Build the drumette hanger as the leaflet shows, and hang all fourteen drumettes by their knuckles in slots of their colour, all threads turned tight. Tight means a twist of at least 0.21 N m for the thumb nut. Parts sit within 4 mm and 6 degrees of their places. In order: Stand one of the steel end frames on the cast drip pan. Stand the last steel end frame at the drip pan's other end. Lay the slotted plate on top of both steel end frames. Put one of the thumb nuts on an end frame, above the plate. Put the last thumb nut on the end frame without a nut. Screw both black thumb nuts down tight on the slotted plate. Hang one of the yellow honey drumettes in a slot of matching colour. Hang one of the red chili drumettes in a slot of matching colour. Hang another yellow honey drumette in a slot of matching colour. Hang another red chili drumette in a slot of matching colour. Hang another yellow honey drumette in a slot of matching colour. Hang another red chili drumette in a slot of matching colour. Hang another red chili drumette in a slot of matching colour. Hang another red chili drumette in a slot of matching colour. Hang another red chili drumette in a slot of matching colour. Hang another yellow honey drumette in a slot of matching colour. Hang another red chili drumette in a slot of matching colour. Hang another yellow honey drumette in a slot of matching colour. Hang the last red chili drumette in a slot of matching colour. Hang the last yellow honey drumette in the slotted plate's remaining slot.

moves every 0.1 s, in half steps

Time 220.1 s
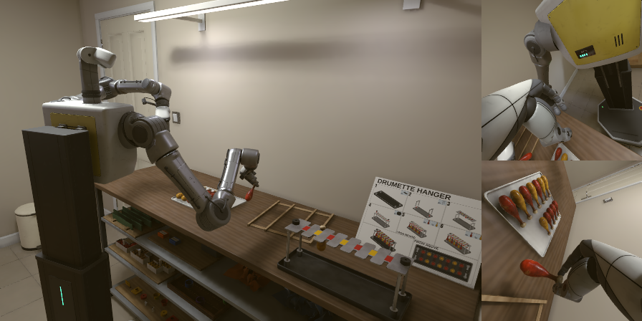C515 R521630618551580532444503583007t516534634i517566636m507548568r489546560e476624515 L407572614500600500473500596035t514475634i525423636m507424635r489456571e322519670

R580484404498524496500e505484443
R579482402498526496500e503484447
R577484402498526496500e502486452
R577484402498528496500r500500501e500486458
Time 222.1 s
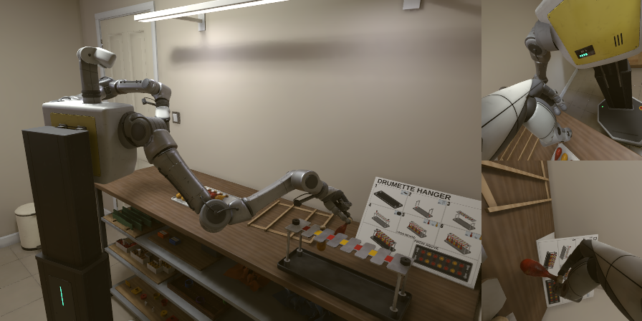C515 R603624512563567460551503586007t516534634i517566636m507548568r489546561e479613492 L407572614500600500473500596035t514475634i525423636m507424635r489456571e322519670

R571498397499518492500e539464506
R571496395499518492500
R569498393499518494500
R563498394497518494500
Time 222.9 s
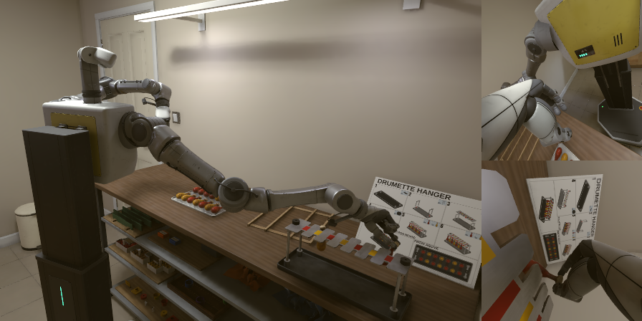C515 R625625473558563447568500574007t516534634i517566636m507548568r489546561e494593492 L407572614500600500473500596035t514475634i525423636m507424635r489456571e322519670

R494498474
Rt501507498i501494498m500500501
Rt501505499i501496499m500500503r500499502
Rm500499504r500499503
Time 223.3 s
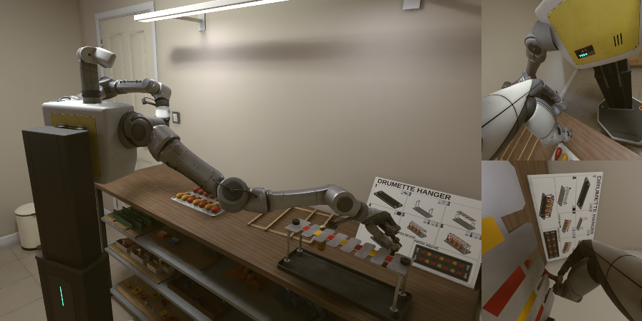C515 R625625470558562447568499573007t516534634i517566636m507548569r489546562e494593490 L407571614500600500473500596035t514475634i525423636m507424635r489456571e322519670

R498498500500502500500i500495499m500499504r500499503
hold
R491494495
R483490488
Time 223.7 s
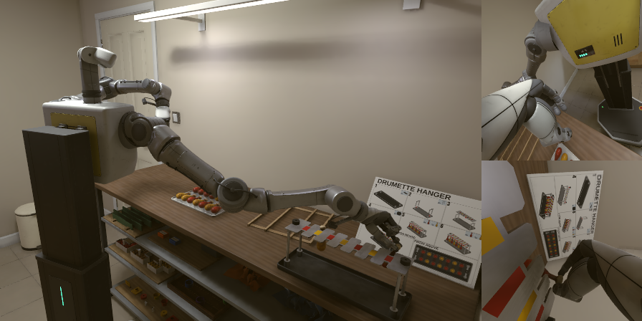C515 R625625470557562446569499573007t516534634i516567636m507547572r489545564e494593490 L407572614500600500473500596035t514475634i525423636m507424635r489456571e322519670

R474490478
R472494475
R474500474
R478504480
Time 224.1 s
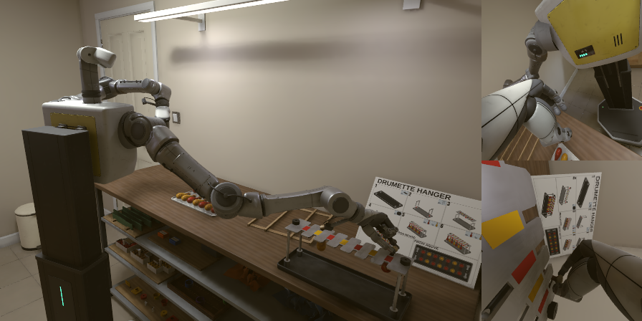C515 R620624465558562446568499573007t516534634i516567636m507547572r489545564e489596485 L407571614500600500473500596035t514475634i525423636m507424635r489456571e322519670

R485506485t500502499i500497499r500500501
R491502493t500499500i500499500r500501500
Ri500501500r500500499
R496496500r500500499
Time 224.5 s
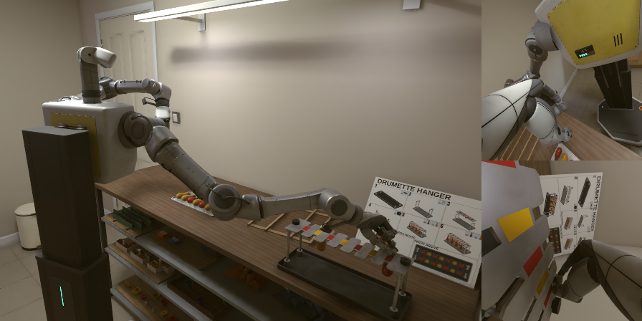C515 R619625464557562446569499573009t516533635i516568636m507547572r489545564e488597483 L407572614500600500473500596035t514475634i525423636m507424635r489456571e322519670

Rt500499500i500501500
Ri500502500
Rt499495500i499505500r500500501
Ri499506500m500500502r500499504
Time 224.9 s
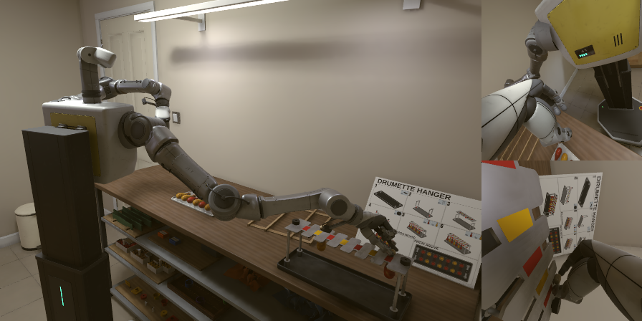C515 R619625464557562446569499573013t515530635i516571636m507547573r489545564e488597483 L407571614500600500473500596035t514475634i525423636m507424635r489456571e322519670

Ri500504500m500501504r500499505
Ri500501499r500499505
Rm500500502r500499504
Rm500500502
Rm500500502
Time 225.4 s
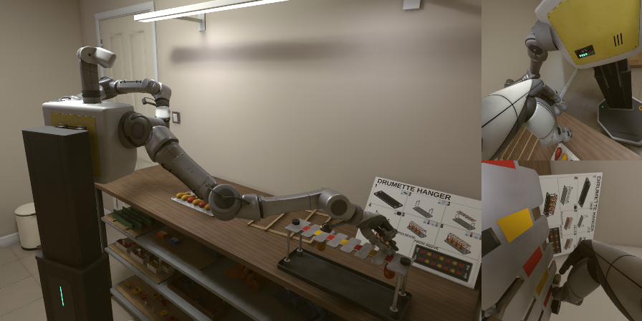C515 R619625464557562446569499573017t515528635i516574635m507548577r489543571e488597483 L407571614500600500473500596035t514475634i525423636m507424635r489456571e322519670

Rm500500502
Rm500500502
hold
Rm499500502
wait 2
R498498500
hold
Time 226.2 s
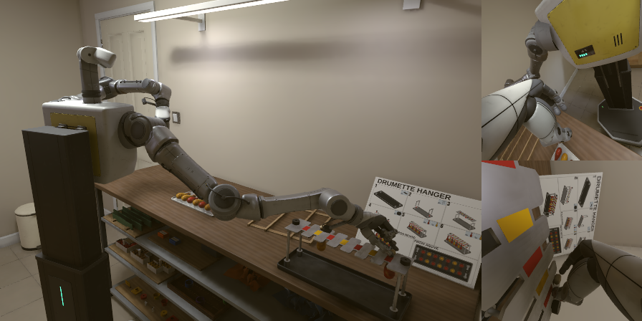C515 R619625464557562446569499573017t515528635i516574635m506547580r489543571e488597484 L407571614500600500473500596035t514475634i525423636m507424635r489456571e322519670

hold
R496496500
hold
R496494500
R494478501500498500500e504498504
R491462507
